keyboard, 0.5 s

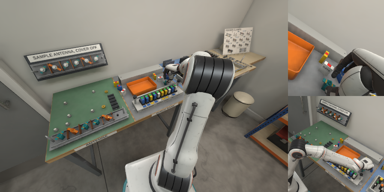R 202 556 754, -6 98 20, -31 -20 93, 12, tips 30 42 177, 30 92 178, 8 57 91, -14 54 84, -30 53 77. Base. Camera 611, 0 71 70, 100 0 0

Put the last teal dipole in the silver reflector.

> a1 f15 e1 j1
